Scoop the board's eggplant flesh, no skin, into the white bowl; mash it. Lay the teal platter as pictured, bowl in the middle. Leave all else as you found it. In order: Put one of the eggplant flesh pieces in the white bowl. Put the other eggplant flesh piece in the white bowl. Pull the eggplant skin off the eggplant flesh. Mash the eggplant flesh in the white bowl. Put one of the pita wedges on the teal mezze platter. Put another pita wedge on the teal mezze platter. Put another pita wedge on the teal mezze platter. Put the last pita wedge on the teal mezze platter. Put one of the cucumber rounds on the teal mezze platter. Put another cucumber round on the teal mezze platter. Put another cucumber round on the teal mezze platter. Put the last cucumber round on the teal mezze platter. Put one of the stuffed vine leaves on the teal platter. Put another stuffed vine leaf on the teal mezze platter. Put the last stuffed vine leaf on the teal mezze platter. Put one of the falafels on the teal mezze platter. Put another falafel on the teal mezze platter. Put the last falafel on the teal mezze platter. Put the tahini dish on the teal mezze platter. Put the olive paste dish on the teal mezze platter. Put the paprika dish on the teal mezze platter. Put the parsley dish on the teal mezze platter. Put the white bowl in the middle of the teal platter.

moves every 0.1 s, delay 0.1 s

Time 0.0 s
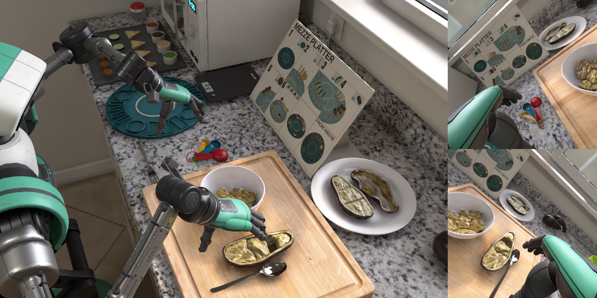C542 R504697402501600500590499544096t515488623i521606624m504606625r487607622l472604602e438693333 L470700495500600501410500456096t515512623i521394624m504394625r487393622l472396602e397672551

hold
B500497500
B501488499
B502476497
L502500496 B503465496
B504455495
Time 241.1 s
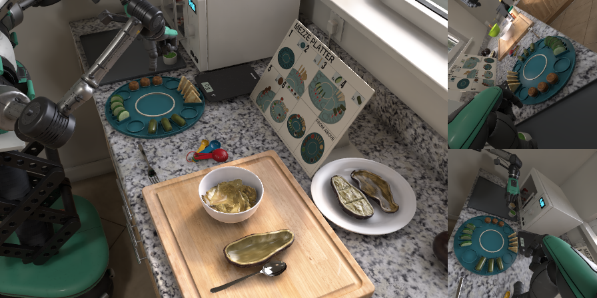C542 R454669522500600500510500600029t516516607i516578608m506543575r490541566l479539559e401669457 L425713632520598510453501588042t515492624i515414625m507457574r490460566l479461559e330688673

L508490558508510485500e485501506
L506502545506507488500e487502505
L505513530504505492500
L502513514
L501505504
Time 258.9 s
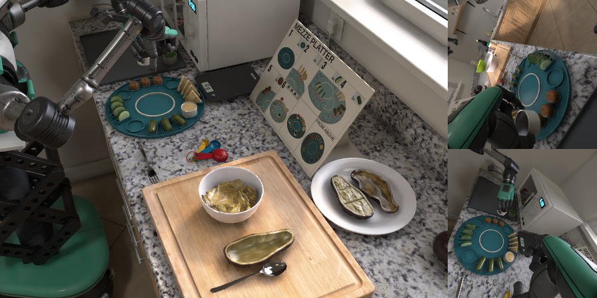C542 R454669522500600500510500600029t516516607i516578608m506543575r490541566l479539559e401669457 L426715598537593505489499599029t515483624i516425625m507455563r490458556l478459551e344687666

L498500433499507500500e532496472
L497502433500506500500e533496468
L497501433500506500500e532495464
L497501433499507500500e530496462
L498500433499507499500e528496458
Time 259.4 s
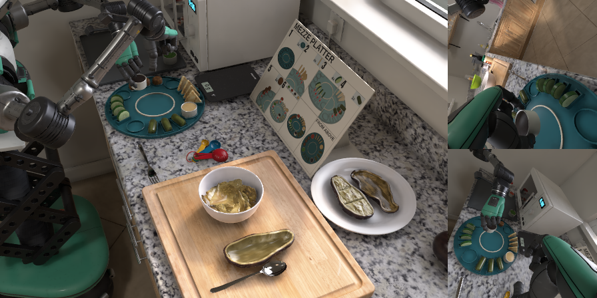C542 R454669522500600500510500600029t516516607i516578608m506543575r490541566l479539559e401668457 L426716566537593501500499600029t515483624i516425625m507455563r490458556l478459551e358685653

L498507441500506499500e523500460
L498515454500505499500e516505468
L499525472e509510481
L500530488499501500500e503514493
L501525499e499512502
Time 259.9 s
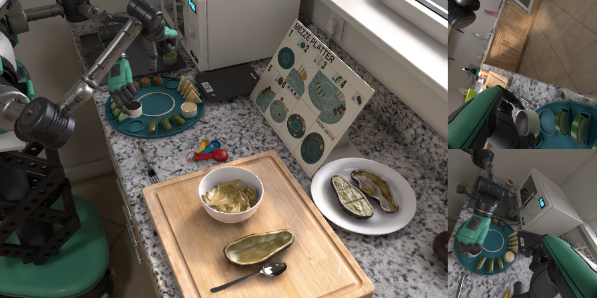C542 R454669521500600500510500600029t516516607i516578608m506543575r490541566l479539559e401668457 L426722539537593497509499600029t515483624i516425625m507455563r490458556l478459551e370685635

hold
L499503501
hold
hold
L500503501500500498500
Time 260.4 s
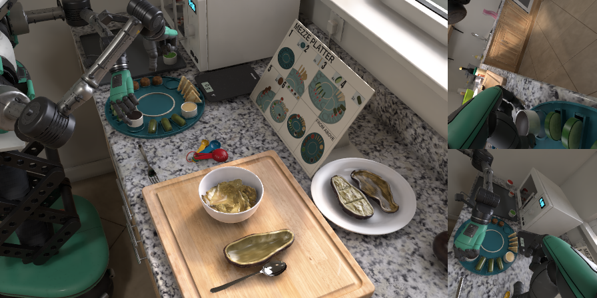C542 R454669522500600500510500600029t516516607i516578608m506543575r490541566l479539559e401668457 L426729539537593496509500600029t515483624i516425625m507455563r490458556l478459551e370688635

L500506502500500496500
L499508502499500495500
L498507501499500495500
L498506500
L499505500
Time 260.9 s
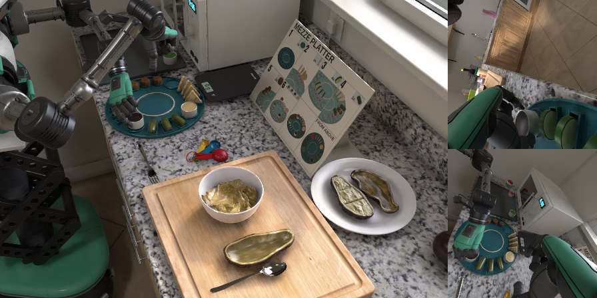C542 R454669522500600500510500600029t516516607i516578608m506543575r490541566l479539559e401669457 L426732539543590496510500600029t515483624i516425625m507455563r490458556l478459551e368690638

L501504501
L502503501t502485498r500499500
L501502502
L499503502
L499503500
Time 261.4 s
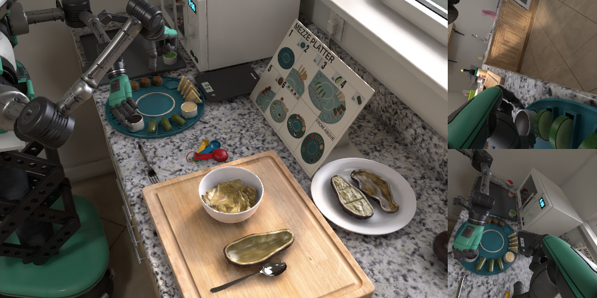C542 R454669522501600500510500600029t516516607i516578608m506543575r490541566l479539559e401668457 L426733539543590495510500600029t516483624i516425625m507455563r490457556l478459551e368691638

L499503498
L501503498
L502504498
L503504499
L503505501i501513498
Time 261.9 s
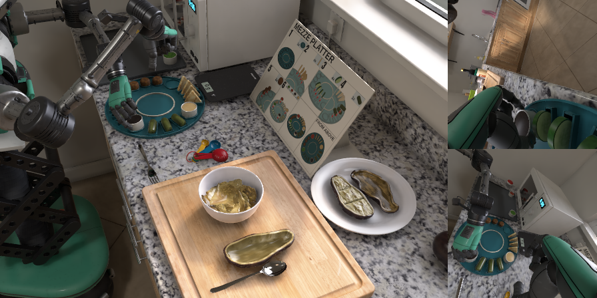C542 R454669522501600500510500600029t516516607i516578608m506543575r490541566l479539559e401668457 L426734539544590496509500600029t516484625i516426625m507455563r490457556l478459551e368691638

hold
L501506500
hold
hold
L502505500501500500500
hold
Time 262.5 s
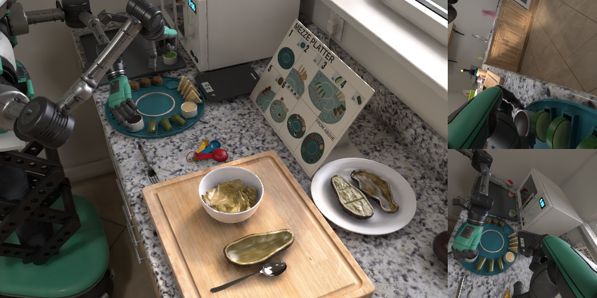C542 R454669522501600500510500600029t516516607i516578608m506543575r490541566l479539559e401669457 L426734539544590495510500600029t515484624i515425625m507455563r490457556l478459551e368691638

hold
L501502500500500502500
L500499500500500504500
L500499500501500506500
L500500500501500506500
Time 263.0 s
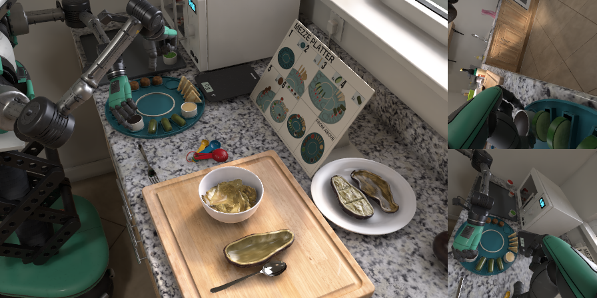C542 R454669522500600500510500600029t516516607i516578608m506543575r490541566l479539559e401669457 L425734539542591496509500600029t515484624i515425625m507455563r490457556l478459551e368691638

L500501499501500505500
L500501499500500504500
L501501500500500503500
L501502501
hold
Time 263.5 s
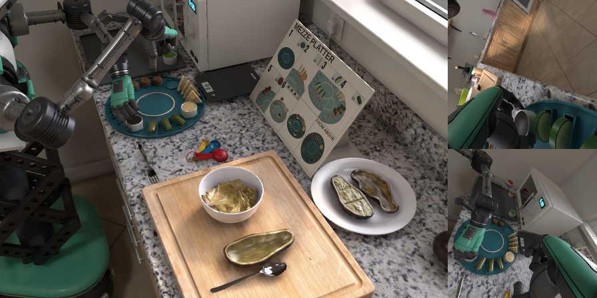C542 R454669522500600500510500600029t516516607i516578608m506543575r490541566l479539559e401668457 L425734539534594497509500600029t516483625i516425625m507455563r490457556l478459551e369692635

L501503500
hold
L501504500
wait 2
Lt501489498i500511498
Lt500496500i500504500
Lt500501500i500499500
Lt500501500i501499500
Lt500502500i500498500
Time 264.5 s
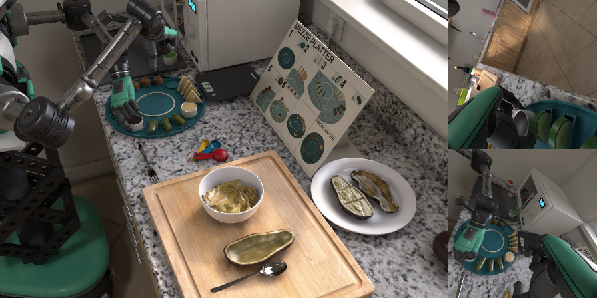C542 R454669522500600500510500600029t516516607i516578608m506543575r490541566l479539559e401669457 L426735539534594497509500600031t515485625i515423625m507455563r490457556l478459551e370692635

Lt500502500i500498500
Lt500505500i500494500m500501502r500501501l500501501
Lt500507500i500492500m500501506r500500503l500501504
Lm500502507r500501504l500501503
Lt500503500m500501507r500502507l501501506
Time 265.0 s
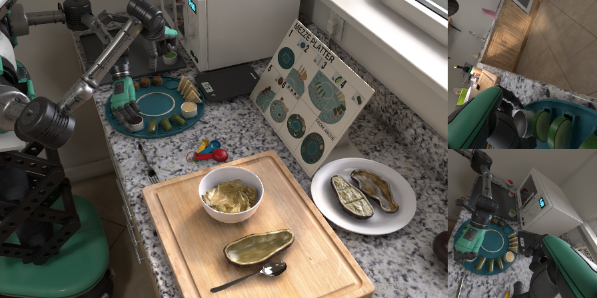C542 R454669522500600500510500600029t516516607i516578608m506543575r490541566l479539559e401668457 L426735539534594497509500600038t515489624i515418625m507456565r490458557l478459552e370692635

Lm500500506
Lr500501504l501501504
Lr500500502
Lm500500501r500500502l500500501
hold
hold
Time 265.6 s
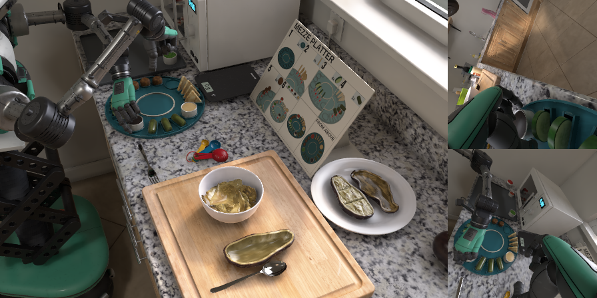C542 R454669522500600500510500600029t516516607i516578608m506543575r490541566l479539559e401668457 L426735539534594497509500600042t515493624i515414625m507457574r490460566l478461559e369692635

L500497500
L500482501
L499467504500497500500e499481504
L498465520498486502500e492477519
L497474538495474505500e482480536
L497484551494467507500
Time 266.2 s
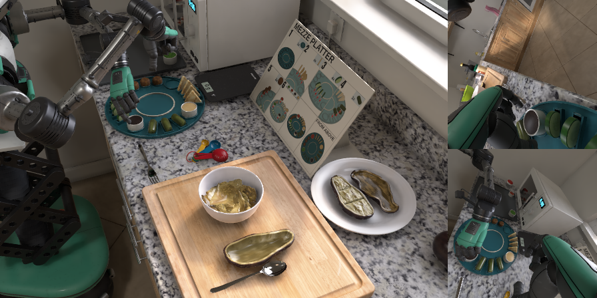C542 R454669521500600500510500600029t516516607i516578608m506543575r490541566l479539559e401668457 L425725542534594499502501600042t515492624i515414625m507457574r490460566l478461559e368686638

L497490555494465507500
L497493555493463507500
L497494554493463507500
L497494554494463508500e470491529
L497493554494463508500e471490524
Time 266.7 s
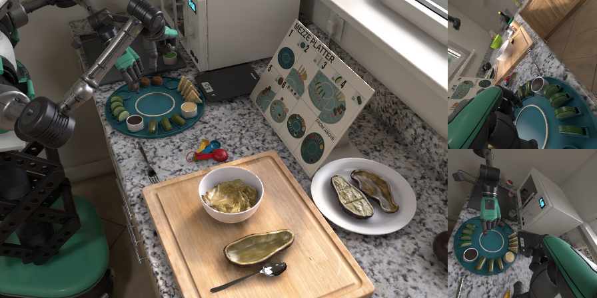C542 R454669522500600500510500600029t516516607i516578608m506543575r490541566l479539559e401669457 L423720570522598504442510581042t515493624i515414625m507457574r490460566l478461559e353681659

L497493555494463507500
L497494555494464507500
L497495556494463507500
L497495556493463506500
L496496556493463503500e472496514
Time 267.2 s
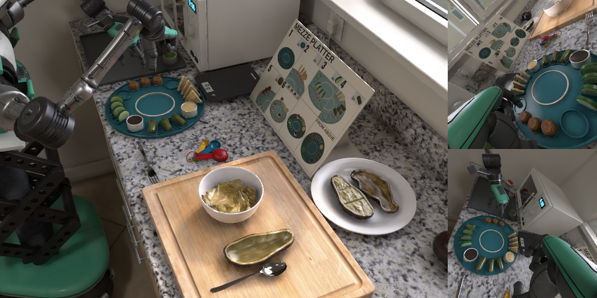C542 R454669522500600500510500600029t516516607i516578608m506543575r490541566l479539559e401668457 L420717598508600501404508528042t515493624i515414625m507457574r490460566l478461559e337679669

L496497556494463502500
L495498557494463500500
L495499557494462498500
L494501556494462496500
L494502555494463495500
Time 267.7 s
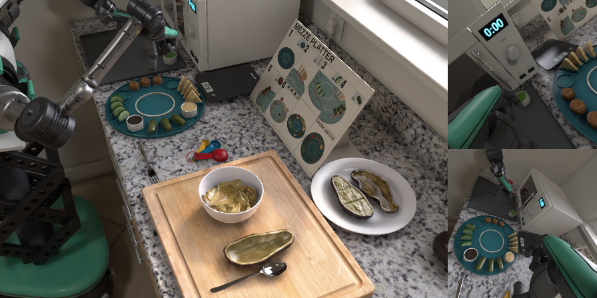C542 R454669522500600500510500600029t516516607i516578608m506543575r490541566l479539559e401669457 L416715626510599493408507462042t515493624i515414625m507457574r490460566l478461559e323679675

L495503555495463494500e483504505
L495503555495463493500e486501503
L495503555496463493500
L494504554495463493500
L494505554495463494500
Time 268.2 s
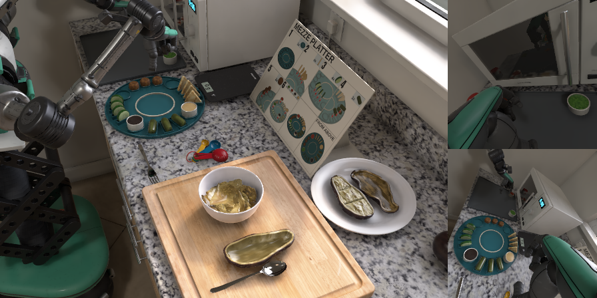C542 R454669522500600500510500600029t516516607i516578608m506543575r490541566l479539559e401668457 L413716654527596495451510413042t515493624i515414625m507457574r490460566l478461559e314681677

L495504554495463493500
L496503554495462493500
L496505552495464493500e507501499
L497513541496471495500e507502499
L498520528498480497500e507504499
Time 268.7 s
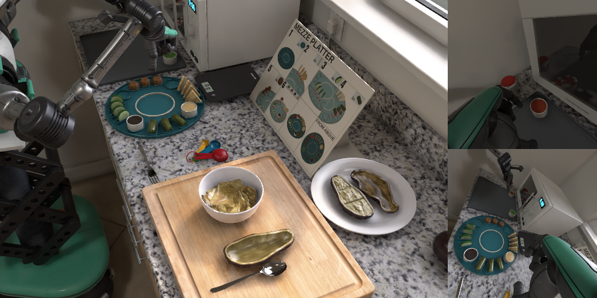C542 R454669522500600500510500600029t516516607i516578608m506543575r490541566l479539559e401668457 L410718682539592508515503401042t515493624i515414625m507457574r490460566l478461559e314683677

L499516514499490499500
L499507504500496500500
hold
hold
L513507504
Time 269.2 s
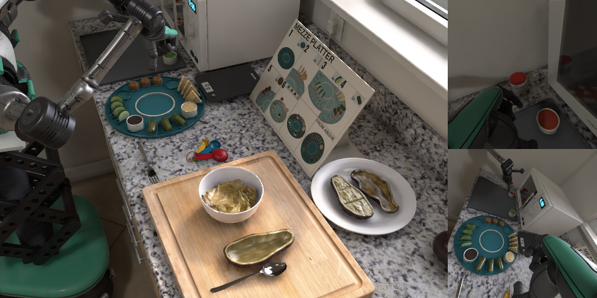C542 R454669522500600500510500600029t516516607i516578608m506543575r490541566l479539559e401669457 L409723690540591514534500406042t515492624i515414625m507457574r490460566l478461559e316684677

L525513509
L527518509
L522519507
L515519504
L510517503
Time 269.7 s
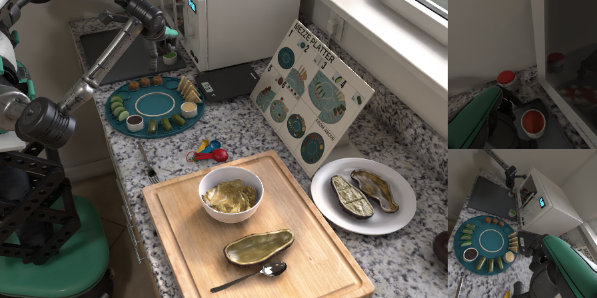C542 R454669522500600500510500600029t516516607i516578608m506543575r490541566l479539559e401669457 L419730694539591514534500406042t515492624i515414625m507457574r490460566l478461559e324686675

L505511501
hold
L500500500
hold
Lt500498500i500503500
Lt500496500i500505500
Li500505500
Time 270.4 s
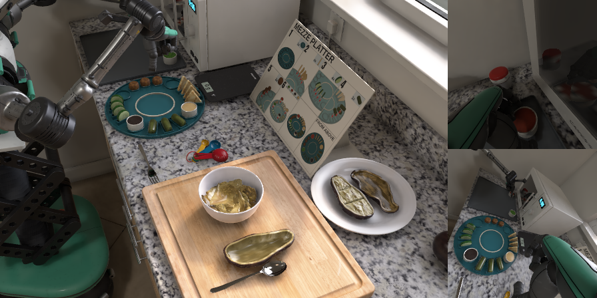C542 R454669522500600500510500600029t516516607i516578608m506543575r490541566l479539559e401669457 L422735695540591514534500406042t515492624i515415625m507457574r490460566l478461559e327688674

Lt500496500i500505500
Lt500496500i500505500
Li500505500
Lt500497500i500505500
Lt500501500i499500500
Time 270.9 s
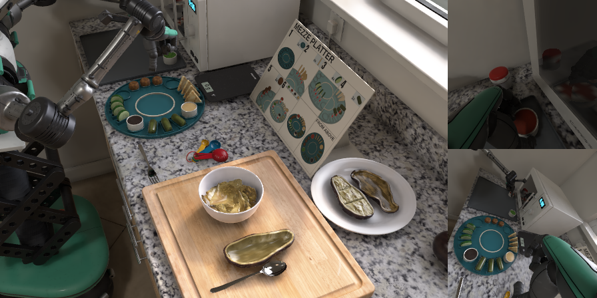C542 R454669522500600500510500600029t516516607i516578608m506543575r490541566l479539559e401669457 L422735695540591514534500406033t515487625i515423625m507457574r490460566l478461559e326688674

Lt500495500i500505500
Lt500490499i501510499m500500497r500500497l501500498
Lt501485498i502515498
Lm500500497r500500497l501499497
Lt501484498i502516497m500500497r500500497
Lm500500497l501500498
Lm500500497r500500497l500500498
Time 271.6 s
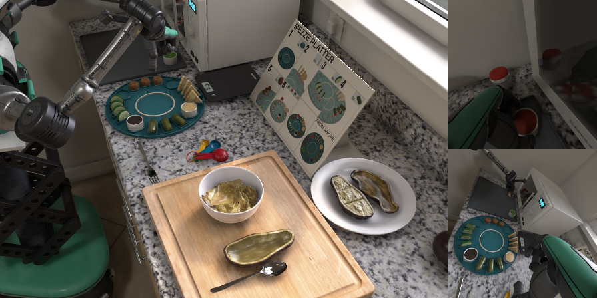C542 R454669522500600500510500600029t516516607i516578608m506543575r490541566l479539559e401669457 L422735695540591514534500406030t515485624i515424626m507457570r490460562l479460556e327688674

L499497500m500500497r500500497l500500498
L498486499
L497472497m500500497r500499497l500499498e496489501
L497463492500502499500e497485501
L499463484500504500500
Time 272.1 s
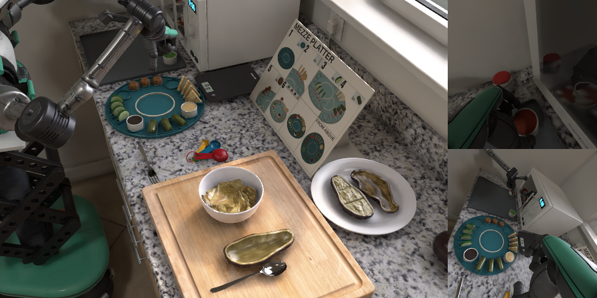C542 R454669522500600500510500600029t516516607i516578608m506543575r490541566l479539559e401669457 L421727694540591514533500406030t515485625i515424626m507457565r490459558l479459553e326687675

L506473467500508500500m500499498r500499499l500499498
L513483451500512500500
L517491441500514500500e518495492
L518494439500515500500m500499499r499499499e521494490
L517494439500515500500e522496489
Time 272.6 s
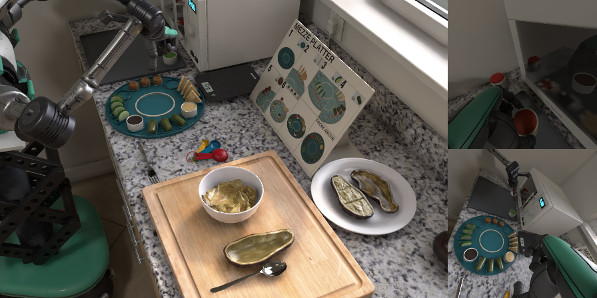C542 R454669522500600500510500600029t516516607i516578608m506543575r490541566l479539559e401669457 L427717672542591507516500401030t515485625i515424626m507456563r490458557l478458551e330682673

L517495439500515500500e524497487
L517496440500515500500e525497485
L518497440500515500500e526498483
L517499439499516500500e525498482
L517499439499516500500e526497479
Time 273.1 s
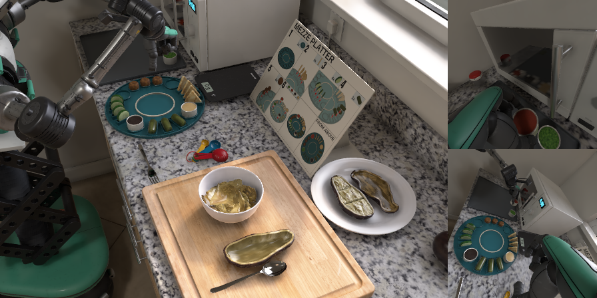C542 R454669522500600500510500600029t516516607i516578608m506543575r490541566l479539559e401668457 L437715641542591496489501401031t515485625i515424626m507455562r490458556l478458551e342680667

L517500440499515500500e526498477
L517501440500515500500e527499474
L518502440500515500500e526502473
L517503442500514499500e523501473
L513513454499512499500e518505478
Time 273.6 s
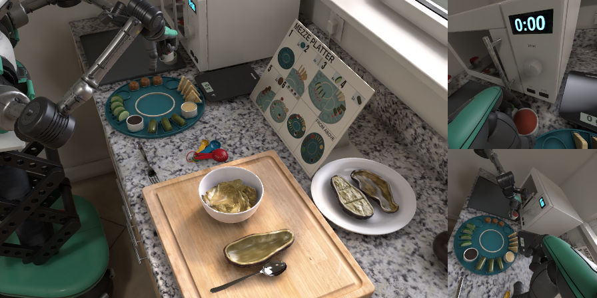C542 R454669522500600500510500600029t516516607i516578608m506543575r490541566l479539559e401669457 L447716610539591485463500407031t515485625i515424626m507455562r490458556l478458551e356680654

L508521469499508499500
L504528485500504500500
L501528495
L500518500
L499507501
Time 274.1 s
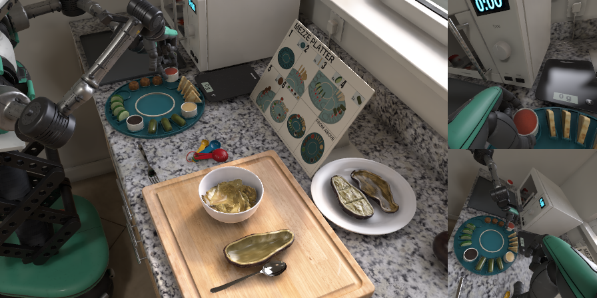C542 R454669522500600500510500600029t516516607i516578608m506543575r490541566l479539559e401669457 L451728598537591481454500411031t515485625i515424626m507455562r490458556l478458551e363684647

hold
hold
L500502500500500499500
L501505500501500498500
L501507500501499497500
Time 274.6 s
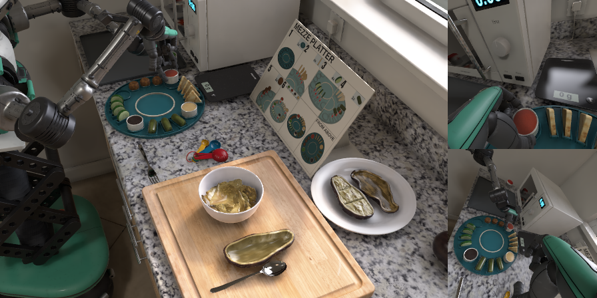C542 R454669522500600500510500600029t516516607i516578608m506543575r490541566l479539559e401669457 L451729598538590481454501411031t515485625i515424626m507455562r490458556l478458551e363686648

L500506500501499497500
L500505500
L500505501
L501504501
L502503501
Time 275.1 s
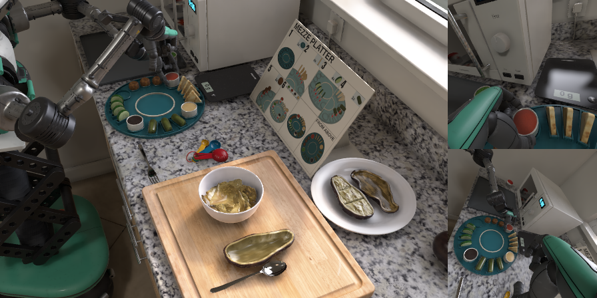C542 R454669522500600500510500600029t516516607i516578608m506543575r490541566l479539559e401669457 L451733599541590482455503411031t515485625i515424626m507455562r490458556l478458551e363688648

L500501501
L498501502
L497502500
L498503498
L500502497e502497497
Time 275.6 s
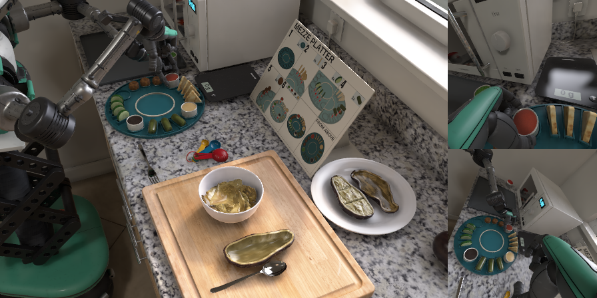C542 R454669521500600500510500600029t516516607i516578608m506543575r490541566l479539559e401669457 L451734599541590483455503411031t515485625i516425625m507455562r490458556l478458551e362688648

L502501498
L502502500
L501503502
hold
L500503501
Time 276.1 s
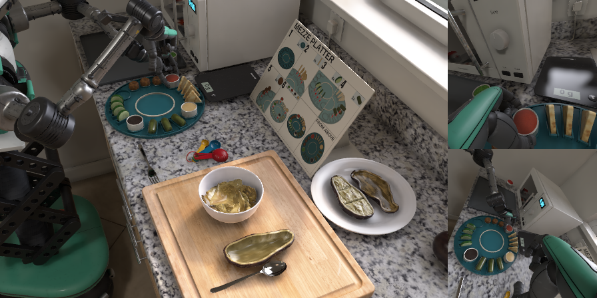C542 R454669521501600500510500600029t516516607i516578608m506543575r490541566l479539559e401669457 L451734598541589482455503411031t516485625i515425625m507455562r490458556l478458551e363688647

hold
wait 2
L500503500t500492499i500508499
Lt499500500i500501500
Lt500501500i500499500
Lt500502500i501498500
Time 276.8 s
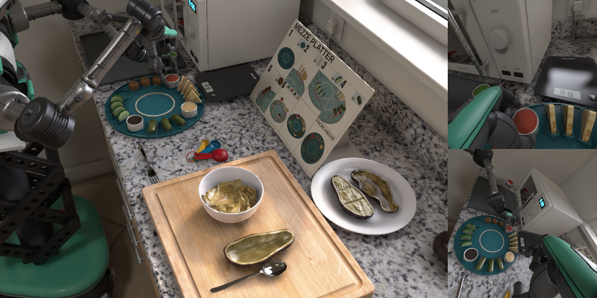C542 R454669522500600500510500600029t516516607i516578608m506543575r490541566l479539559e401669457 L451734598541589482455503411032t516486625i515424625m507455562r490458556l478458551e363688648

Lt500502500i500498500
Lt500503500i500497500
Lt500507500i500492500m500501504r500500503l500501503
Lt499504500m500502507r500501504
Li500495500m500501508r501503504l501502506
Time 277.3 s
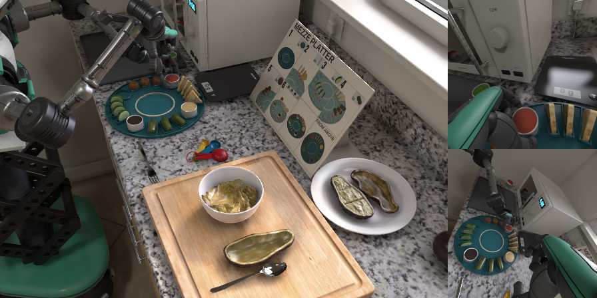C542 R454669522500600500510500600029t516516607i516578608m506543575r490541566l479539559e401669457 L451735598541590482455503411038t516490625i515420626m507455563r490458557l478458551e363688647

Lm500501507r500501505l500501503
Lm500500505r500500504l500500503
Lr500500504l500500502
Lr500500502
Lr500500502
